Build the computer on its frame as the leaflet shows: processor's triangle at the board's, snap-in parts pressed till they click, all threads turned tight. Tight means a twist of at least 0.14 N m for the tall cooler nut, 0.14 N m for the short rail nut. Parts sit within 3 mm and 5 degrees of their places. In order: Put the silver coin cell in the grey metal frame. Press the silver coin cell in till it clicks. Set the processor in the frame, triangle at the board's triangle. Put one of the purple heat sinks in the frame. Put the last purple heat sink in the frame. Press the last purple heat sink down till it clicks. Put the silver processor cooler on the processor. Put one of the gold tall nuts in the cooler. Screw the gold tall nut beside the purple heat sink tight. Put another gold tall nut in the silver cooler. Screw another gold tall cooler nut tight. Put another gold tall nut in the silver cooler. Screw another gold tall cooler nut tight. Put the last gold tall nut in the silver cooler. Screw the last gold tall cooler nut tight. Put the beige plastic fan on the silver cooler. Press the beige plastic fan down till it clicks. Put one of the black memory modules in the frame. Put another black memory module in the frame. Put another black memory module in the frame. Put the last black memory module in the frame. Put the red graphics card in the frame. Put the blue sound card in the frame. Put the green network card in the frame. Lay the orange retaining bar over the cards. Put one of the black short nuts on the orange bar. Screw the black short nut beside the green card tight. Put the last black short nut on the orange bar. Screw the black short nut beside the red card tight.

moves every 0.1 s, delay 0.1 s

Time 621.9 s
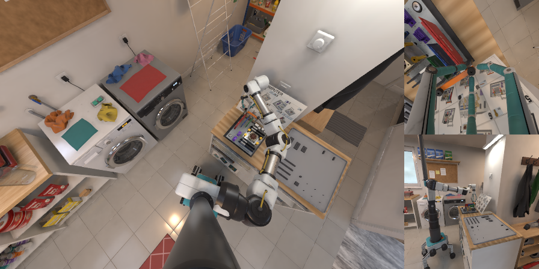C568 R590736399500600500520500598032t500478700i519511699m480512700e602673308

R498499499500431499500
R498499499500431500500e502490501
R499499499500431500500
R499498499500432500500
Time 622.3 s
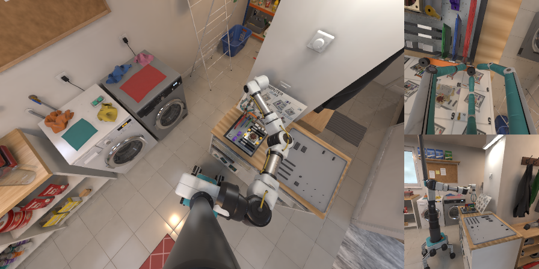C568 R590736399500600500441500581032t500478700i519511699m480512700e603671308

R499498499500431499500
R498498499500431499500
R498499499500431499500
R498499499500432500500e501492501
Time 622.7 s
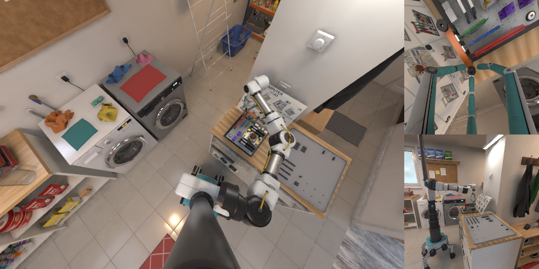C568 R590736399500600500401500510032t500478700i519511699m480512700e604668308

R499499499500431500500
R499498499500431500500
R499498499500431499500t500502500i498499500m503498500
R498499499500432499500t500505500i496498500m505497500
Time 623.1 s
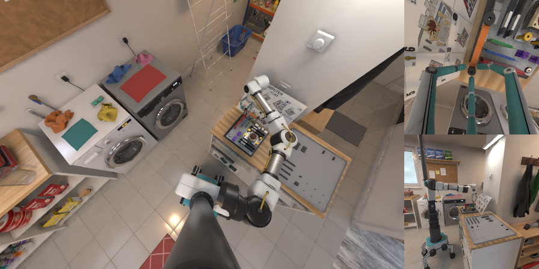C568 R590736399500600500425500433032t500478700i519511699m480512700e604666308

R498499499500434500500t500505500i496498500m505497499e499495502
R498499499500452500500t500505500i496498500m505497500
R499498499500474500500t500505500i496497500m505497500
Rt500501500i496497500m504498500
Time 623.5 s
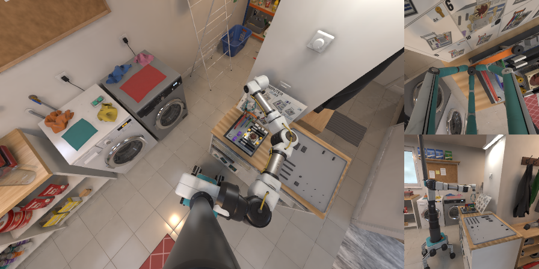C568 R590736399500600500492500400021t500484700i515509699m486508699e605664308

Rt500503499i497498499m504498499
Rt500509497i490494496m511494496
R498499499500502500500t500515494i484490492m518490492
R498498499500516500500t500516494i482489492m520489491
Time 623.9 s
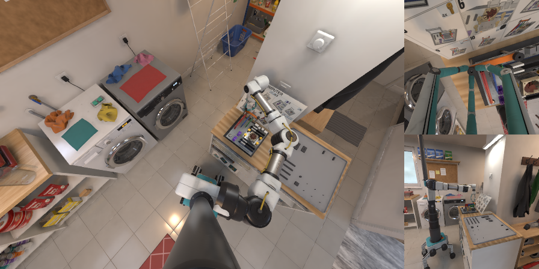C568 R590736399500600500500500400017t500485699i513508699m488507700e605664308

R498498499500533500500
R498498499500546500500i482491493
R498498499500551500500i481492493m518488492
R498498499500552500500i480493493m517487492e498502501
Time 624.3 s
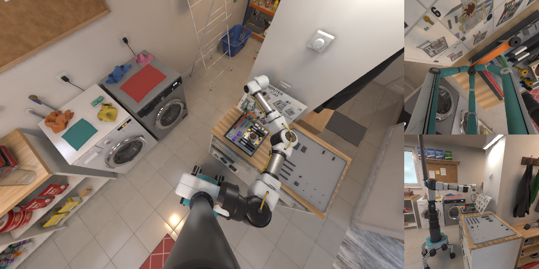C568 R590736399500600500462500408015t500486699i514506699m489508699e604665307

R498498499500553500500
R498498499500553499500
R498498499500553500500
R498498499500552500500
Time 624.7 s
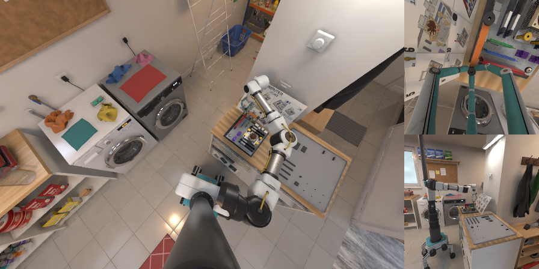C568 R590736399500600500414500449015t500486699i513507699m488507699e604666307

R498498499500552500500e497502501
R498498499500552500500
R498498499500553500500
R498498499500553500500
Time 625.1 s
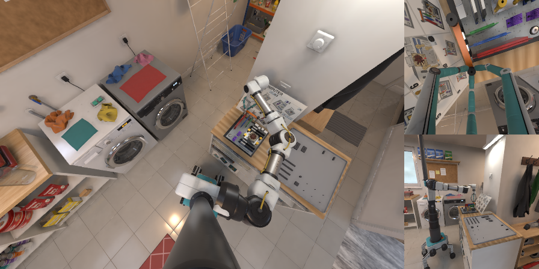C568 R590736399500600500400500509015t500486699i513507699m488507699e604668308

R498498499500553500500
R498498499500552500500i481493492
R498498499500552500500e497503502
R498498499500552500500
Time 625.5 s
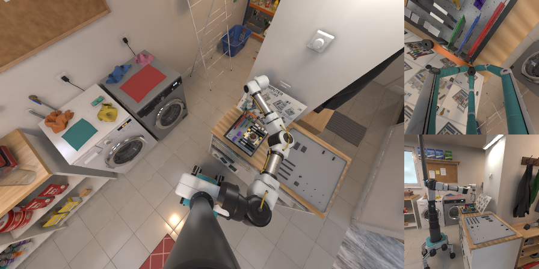C568 R590736399500600500426500567015t500486699i512507699m488507699e603670308

R498498499500553500500
R498498499500553500500
R498498499500553500500
R498498500500552500500
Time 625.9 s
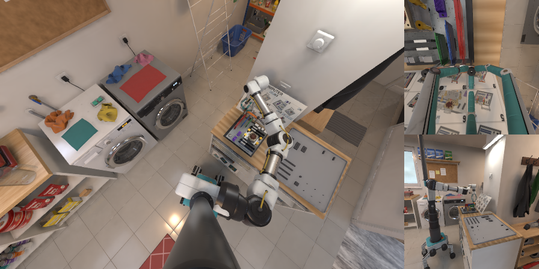C568 R589736399500600500480500598015t500486699i512508699m487506699e602672308

R499498500500552500500e496504501
R499498499500552499500
R499498499500553499500
R499498499500553500500
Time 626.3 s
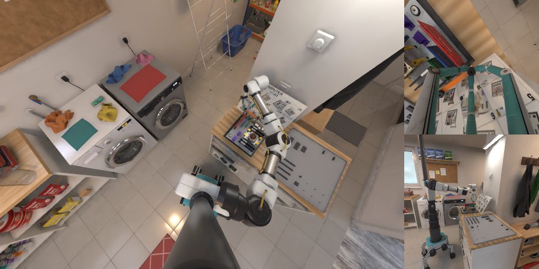C568 R590736399500600500542500591015t500486699i512508699m487506700e601674308

R499498499501553500500
R499498499501552500500t500514495i483492493m520488491e497505501
R498498499500552500500
R499498499500552500500
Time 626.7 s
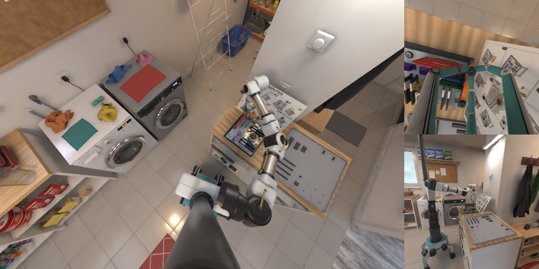C568 R590736399500600500588500548015t500486699i512508699m487507699e600677308

R499498499500553500500
R498498499500553500500
R498498499500553500500t500511497i486494495m516490493e494506502
R498498499500552500500t500504499i494498498m506496498
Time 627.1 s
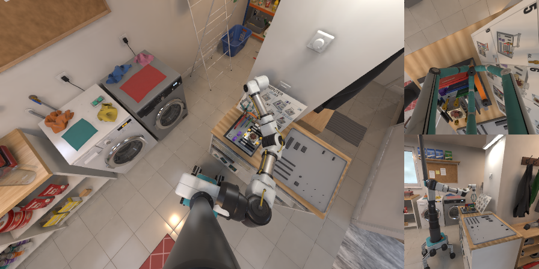C568 R590736399500600500599500486015t500486699i512508699m487507699e598679308

R499498499500548499500t500499500i501500500m499500500
R499498499500516499500t500499500i501500500m499500500
R498498499500476499500t500498500i501501500m498500500
R498499499500446500500t500498500m498500500e507489499
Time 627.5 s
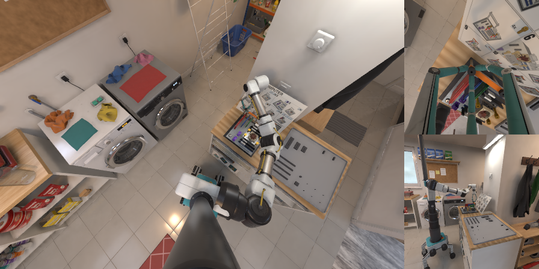C568 R590736399500600500585500448020t500484699i514508699m486508700e596681309

R498499499500434500500t500495500i504503500m495503500
R499498499500432500500i504502500
R499499499500432500500t500497500
R499498499500431500500t500498500i502500500
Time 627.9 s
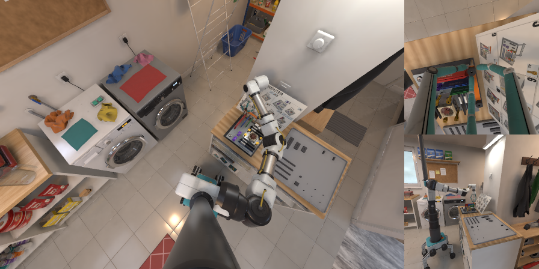C568 R590736399500600500598500522030t500479699i518511699m481511700e599678308

R499498499500431500500e505488500
R499498499500431500500
R499499499500432500500
R499499499500431500500
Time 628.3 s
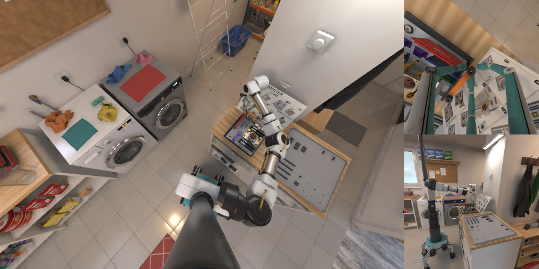C568 R590736399500600500549500587032t500478699i519511699m480511700e601675308

R498499499500431500500
R498499499500431500500e503490501
R498499499500432499500
R499498499500432499500
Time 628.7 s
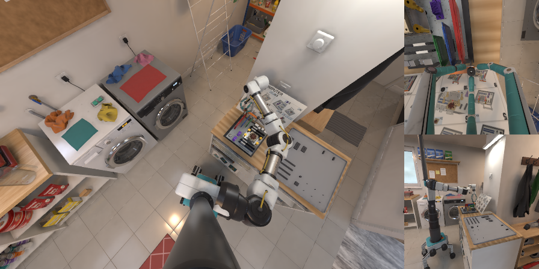C568 R590736399500600500468500595032t500478699i519511699m480511700e603672308

R499498499500431499500
R499498499499431500500
R499499499500431500500e501491503
R498499499500431500500
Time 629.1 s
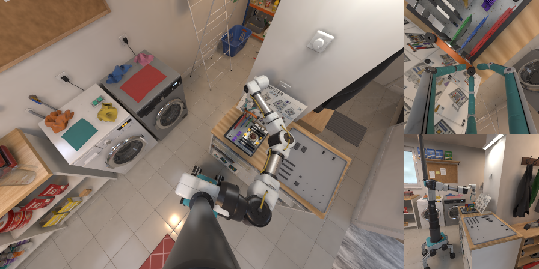C568 R590736399500600500409500540032t500478699i519511699m480511700e603669308

R499499499500431499500
R498498499500431499500
R498498500500431500500
R498498499500431500500e500494502
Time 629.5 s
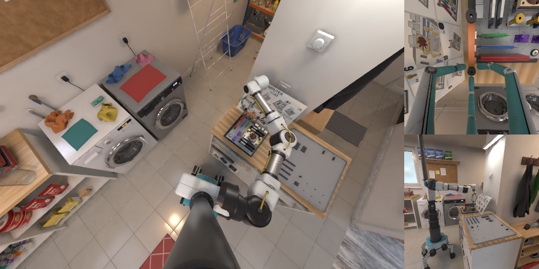C568 R590736399500600500409500459032t500478699i519511699m480511700e604667308

R499499499500432500500t500501500i499499500m503499499
R499499499500432499500t500504500i496498500m505497499
R498499499500434500500
R498498499500452500500t500504500i496498500m504498500
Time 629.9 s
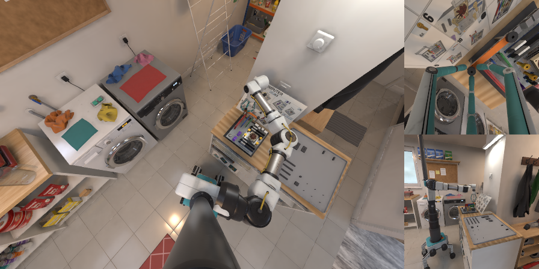C568 R590736399500600500468500405025t500480699i517509699m484509699e604665308

R499498499500474500500t500504500i496498500m503498500
Rt500504500i496498500m503498500
Rt500504500i501500500m500501500
Rt500502500i497498499m503499499
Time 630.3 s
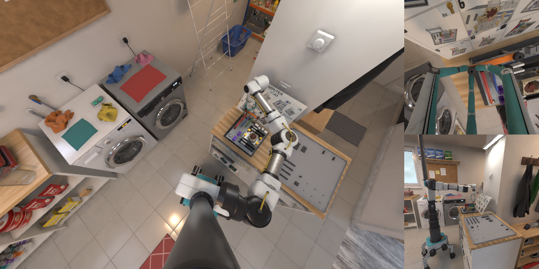C568 R590736399500600500500500400019t500485699i514508700m486507700e605665308

R499499499500502500500t500507497i489493496m511494496
R499499499500516500500t500512495i482489493m518490493e499498501
R499499499500533500500t500513495i481489492m519489492
R499498499500546500500
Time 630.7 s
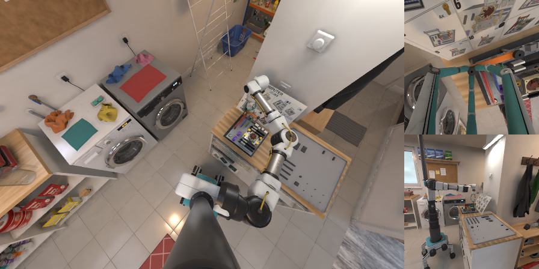C568 R590736399500600500490500400016t500486698i513507699m488507699e605664308

R499498499500552500500
R499498499500553500500i480490492
R499498499500553499500i480491492
R499498498500552500500e498502501
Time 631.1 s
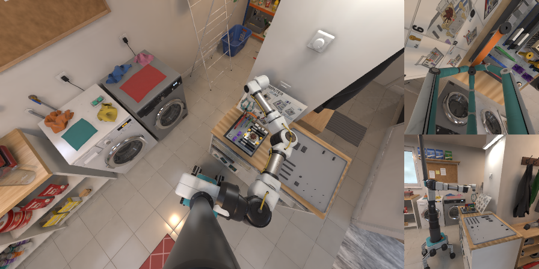C568 R590736399500600500435500424015t500486698i514507699m489507699e604665307

R499498498500552500500
R499498498500553500500
R498499498500552500500i478493492m515488493
R498498498500542500500
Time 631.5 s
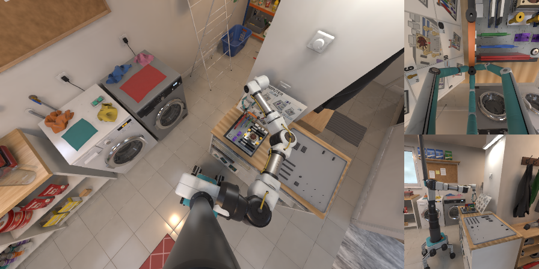C568 R590736399500600500403500478015t500486698i514505699m490508699e604667307

R499498498500491500500i478495492m514486493
hold
Ri477496492m513485493
Ri478493492m515488493
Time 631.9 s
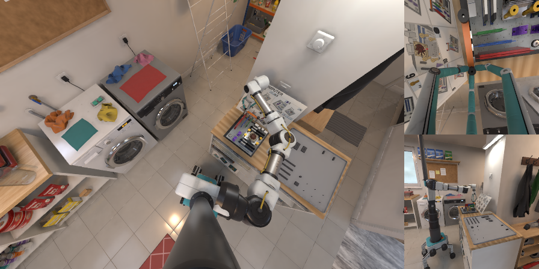C568 R590736399500600500402500480015t500486698i513507699m488506699e604668307

hold
R498498499t500509497i485494494m512493495
R498498499500498500500t500502499i496498499m504498499
R498498499500496500500t500499500i501500500m499500500
R498498499500493500500t500499500i501501500m499500500
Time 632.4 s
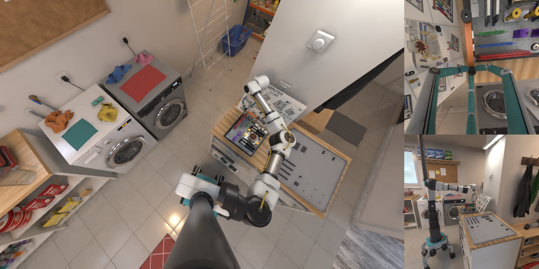C568 R590736399500600500403500477016t500486698i513508699m487506699e604668307

R498499499500492499500t500499500i501501500m499500500
Rt500498500i501502500m498501500
R498499499500497500500t500497500i502502500m498502500
hold
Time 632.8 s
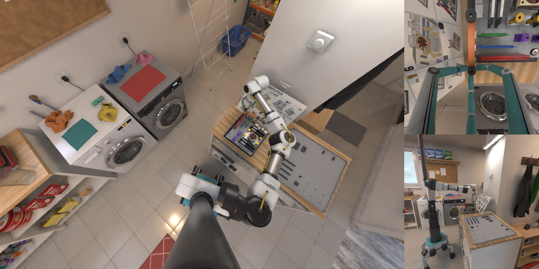C568 R590736399500600500405500469021t500483699i515509699m485507699e604668308

Ri502500500m498502500
Rt500499501
R499498499t500498501i501500500m499502500
R500498498
R501498498t500503500i497498500m503499500
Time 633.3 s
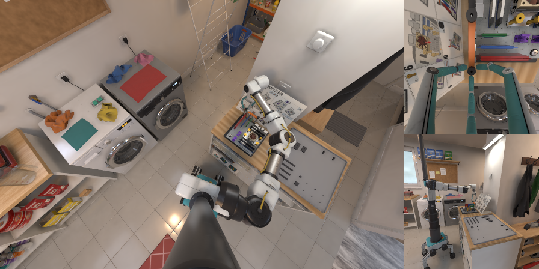C568 R590736399500600500405500468027t500480699i518510700m482510699e604668308

Rt500505500i496497500m504498500
Rt500505500i496497500m504498500
Rt500505500i495498500m499500500
Rt500505500i499500500m499500500
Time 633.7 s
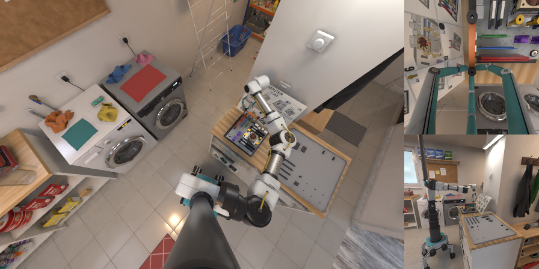C568 R590736399500600500405500468020t500485700i514508700m485509700e604667308

Rt500501499i498499499m503499499
R498499499t500507497i489493496m512494497
Rt500514495i481488492m520489493
Rt500512496i483490493m516491494
hold
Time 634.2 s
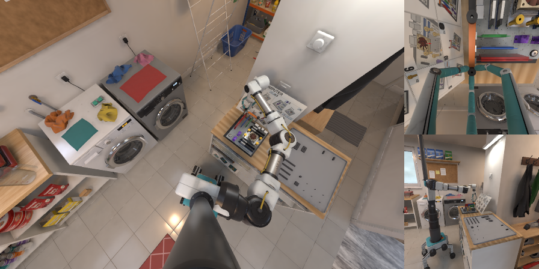C568 R590736399500600500405500468016t500487699i513507699m486507699e604668307

Rm515493494
hold
Ri484490493
hold
R499499499501501499500
R498499499501508499500
R498499499500516499500i485489494m516494495
R498499499500521500500e498499502
R499499499500522500500
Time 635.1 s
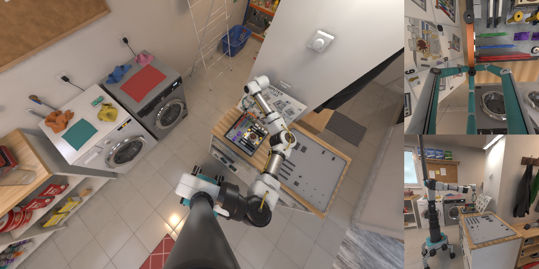C568 R590736399500600500403501476016t500487699i513506699m486508699e604668307

R499499498500521500500i483492493m513492495
R499499498500519500500t500514495i479491492m514489494
R498499499500517500500t500515495i477491491m516486493
R498498500500516500500t500516494m517484492
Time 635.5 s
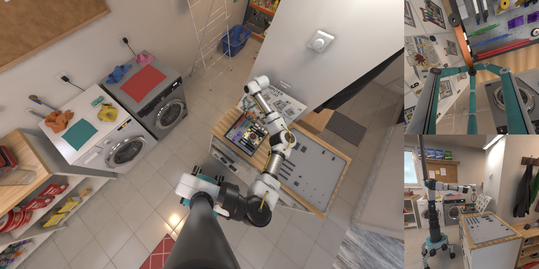C568 R590736399500600500400500502015t500487699i513504699m488510699e604668307

R498498500500515500500i477493491m517483491
R498498500500515500500i476494491m517482491
R498498500501515500500i475495490m516481491
R498498500501515500500
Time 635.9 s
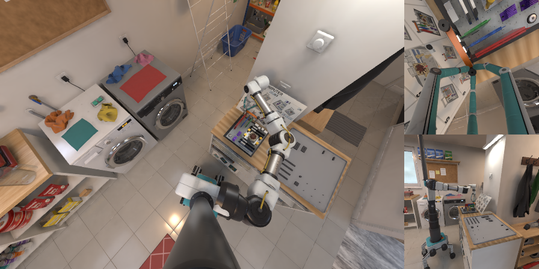C568 R590736399500600500402500521015t500488698i514502699m489511699e604669308

R499498500500515500500t501516494i474497491m514479492
R499498501500515500500t501516494i474499491m513478491
R499498501500516500500t501516494m513476491
R498498501501516500500t501516494i473501491
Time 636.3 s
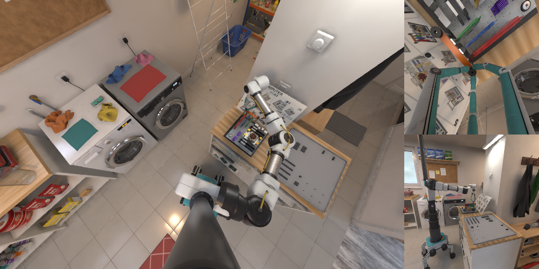C568 R590736399500600500407500538014t500488698i513501698m490511699e603669308

R498498501501516500500t501516494i472502491m512475491
R499498501500515500500
R499498501500512500500t501515494i471504491m511474491
R499498502500508500500t501516494i471505491
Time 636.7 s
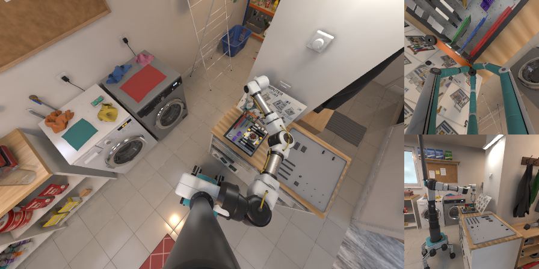C568 R590736399500600500416500554014t500488698i514500698m490511698e603670308

R498499500500497500500t501516495i470505491
Rt501515495m512474491
Rt501516495
R499499500t501516494
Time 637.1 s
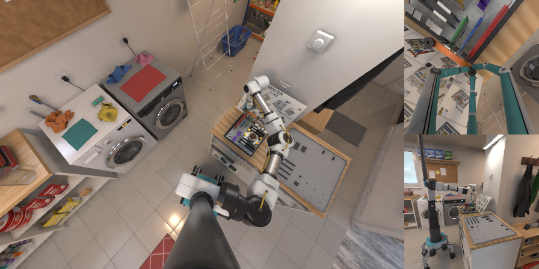C568 R590736399500600500417500556014t500488698i513501698m488510699e603670308

Rt501516494i471505491
Rt501512496i478505494m510480494
Rt501508498i483506496m507484496
R499498500t501505499i491501498m505491498
R499496500t500501500i498500500m501498500
R499493500t500500499i500501500m499500500
R499490500t500499499i500502499
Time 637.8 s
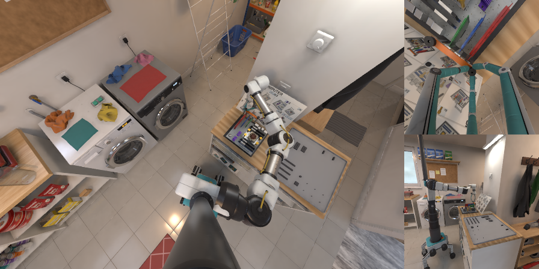C568 R590736399500600500416500555016t500487699i514500699m487510699e603670308

R499489499t500499499i500502499m498500499
R499490499t500498500i501502499m498501499
R499493499t500493501i506506500m494503500
Rt500493501i505507501m495502501
